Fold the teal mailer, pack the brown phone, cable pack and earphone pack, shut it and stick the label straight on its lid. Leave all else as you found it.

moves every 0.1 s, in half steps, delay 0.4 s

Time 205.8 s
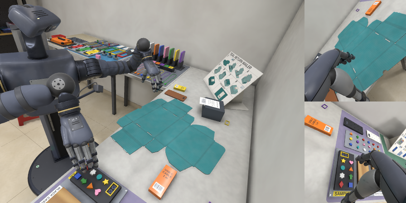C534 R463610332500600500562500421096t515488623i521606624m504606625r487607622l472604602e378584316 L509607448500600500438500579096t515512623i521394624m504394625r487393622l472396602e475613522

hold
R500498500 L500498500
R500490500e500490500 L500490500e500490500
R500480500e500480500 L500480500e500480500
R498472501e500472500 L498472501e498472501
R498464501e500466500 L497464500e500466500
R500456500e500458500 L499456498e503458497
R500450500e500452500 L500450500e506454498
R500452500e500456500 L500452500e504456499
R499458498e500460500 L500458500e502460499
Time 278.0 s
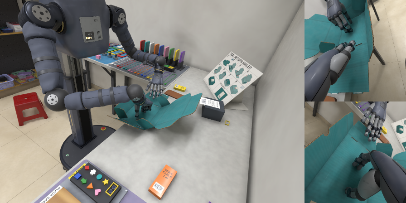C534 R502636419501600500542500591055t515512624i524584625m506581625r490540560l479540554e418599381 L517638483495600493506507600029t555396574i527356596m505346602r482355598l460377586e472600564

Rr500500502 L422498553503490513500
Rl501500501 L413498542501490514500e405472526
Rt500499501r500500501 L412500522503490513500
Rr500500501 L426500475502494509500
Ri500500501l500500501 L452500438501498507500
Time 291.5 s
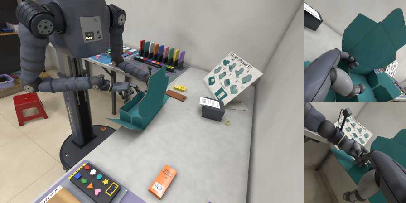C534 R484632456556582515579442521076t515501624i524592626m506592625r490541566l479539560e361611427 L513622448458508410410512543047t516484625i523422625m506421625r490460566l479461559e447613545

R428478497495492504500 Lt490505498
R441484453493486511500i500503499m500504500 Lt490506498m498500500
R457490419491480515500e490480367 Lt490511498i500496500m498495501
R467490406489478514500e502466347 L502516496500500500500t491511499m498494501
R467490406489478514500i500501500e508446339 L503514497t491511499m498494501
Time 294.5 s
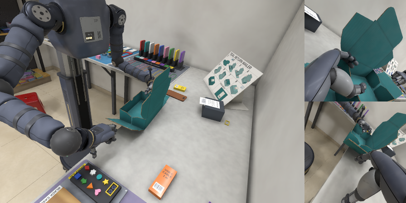C534 R470626355511597523541475587096t515490623i524603625m506604625r490541566l479539560e387577354 L514622447458509410411515543049t520484624i524419625m507419624r490459563l479460557e447613544

R503502503
R510500522 L500506500
R520496543
R525484549503500497500 L500504500l500500501
R522472546506500498500
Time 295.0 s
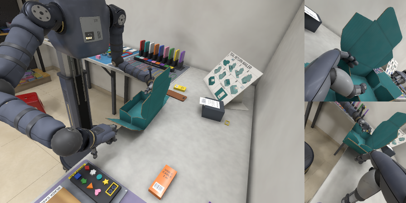C534 R470626355511597522542475587096t515490623i524603625m506604625r490541566l479539560e388577354 L514622448458509410411515543051t520485624i524419625m507418625r491459565l478460558e447613544

R521468545510500497500e503500500
R521470545513500494500 L500504500
R522476546512500493500
R523482548513500494500
R522490546513500494500
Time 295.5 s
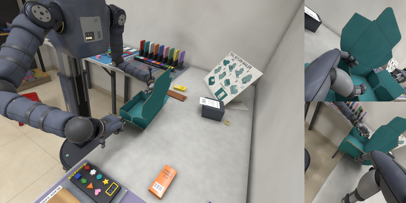C534 R475621366512596525541472587096t515490623i524603625m506604625r490541566l479539560e389579355 L514622448458509410411515543052t519486624i524419625m507417625r491459565l478460559e447613544

R520500543511500494500m500501500
R515514534507500497500
R512522524504500499500t500503501i500497500m500498500
R510510522509500495500t500507502i500498500r500500499
R510492522516500492500t501513502i500497501m500495500r500500497l500500498
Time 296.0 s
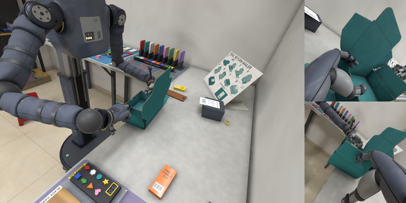C534 R482616379517592536539460583096t515490623i524603625m506603625r490541566l479539560e391582357 L514622448458509410411515543052t519486624i524419625m507417625r491459565l478460559e447613544

R513488526519500492500t501520502i500494502m500492500l501500497
R514494530516500492500t501521501i499491502m500490500r500500497 L500506500
R515500531513500494500t501527498i499487502m500486500r499500497l501501497
R515504531509500495500t501519497i499490500
R515508531t500507498i500490498m500491499r500500497l500500498e509508508
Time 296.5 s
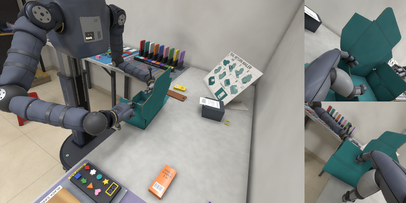C534 R485617387522586546537449578085t515500626i524600626m506600625r491541564l479539558e393586361 L514622448458509410411515543053t519486624i524419625m507417625r491459565l478460559e447613544

R515510531t499481500i502503497m500501500r500500505l500499504
R513512528497500503500t499476501i502508497m500506500
R511516527495500504500t499487500i501504497m500501500
R512514524494500502500t500495499i501504498m500502500
R511514520493500503500t500502500i500496501m500499501
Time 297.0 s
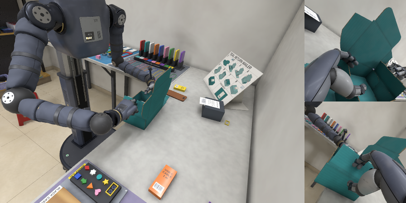C534 R489617395526580553534441573041t516526624i523582627m506583625r490540560l479540555e395591364 L514622448458509410411514543052t519486624i524419625m507417625r491459565l478460559e447613544

R508516516489500506500
R507516515487500506500t500505500i499493501m500497501
R506514513485500507500t500507500m500498500
R506514513484500508500t501515499i499492500m500494499r500500497l500500498
R506514511484500508500t501525496i499487499m500488498l501500497
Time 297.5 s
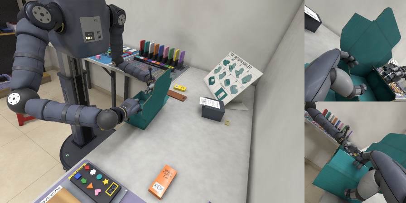C534 R492621401524584550536445575062t515509624i524587625m506584625r490540566l479539559e398592366 L514622448458509410411514543052t519486624i524419625m507417625r491459565l478460559e447613544

R505518506484500508500t501516497i499491499m500491499r500500497
R503520507487500506500t500511498i500493499m500492499r500500497l501501497
R502522506490500503500t500501500i500497500m500496500r500500497
R501524504t500499501r500501498
R500520500i500499500m500499500
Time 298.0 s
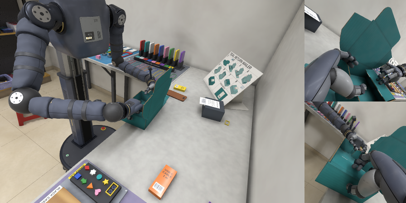C534 R493625404517591537539459582036t516524624i523574625m506576624r490540563l479539557e400591365 L514622448458509410411514543053t519486624i524419625m507417625r491459565l478460559e447613544

R499516496t500502500m500500501r500501500
R497514493i501500500r500500501l500500501
hold
Rt500504499i500496500m500495499
Rt500504499m500495499
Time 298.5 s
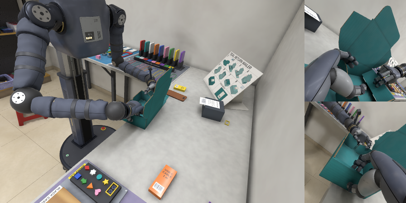C534 R493629404515594531540465585034t515524624i523572625m506572624r490541560l479540555e401590365 L514622448458509410411514543052t519486624i524419625m507418625r491459565l478460559e447613544

Rr500500499l500500499
Rt500504500i500496500
R499504496498500501500
R497504497490500500500m500496500
R499502498477502500500t500505499i499495499m500495499r500500501l500500501
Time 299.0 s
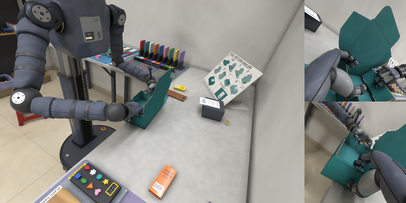C534 R493630403516594531540465585030t515526623i524571625m506572625r490541561l479540555e401591365 L514622448458509410411514543052t519486624i524419625m507418625r491459565l478460559e447613544

R497502500472502500500t500506499i499494499m500494499
R497500500470502498500t500507498i499494499
R498500501469502500500t501507498i500495499m500495499
R498500501470502501500t501507498i500494499m500495499
R498500501470502498500t501508498i500494499m500495499r500500499l501500499
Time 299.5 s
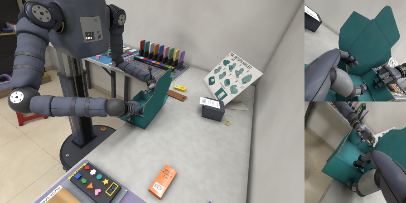C534 R493630403515597520541475588025t515529624i523569625m506569625r490541561l478540555e401589364 L514622448458509410411514543053t519486624i524419625m507418625r491459565l478460559e447613544

R497502500470502498500t500508498i499493499m500494499e508486491
R497502497480502501500t500510497i499492498m500493498r499501498l500501498
Rt501512497r499501498
Rt500510497i500494499m499495498r500501497l500501498
hold
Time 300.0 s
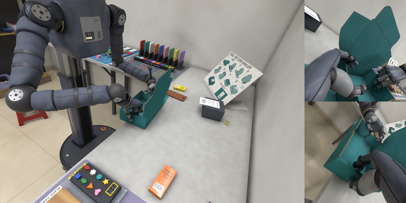C534 R493630403516598491542501591018t516533623i524566625m506566625r490541561l479540555e402586361 L514622448458509410411514543053t519486624i524419625m507418625r491459565l478460559e447613544

Rt501516494i499492498m499492497
Rt501517494i499491497
Rt501519493i498489497m500490497
R500504497500500500500t501520493r499500501
R499504496511500494500t502521492i498489497m500489496
R497502493524500488500t502523492i499488497
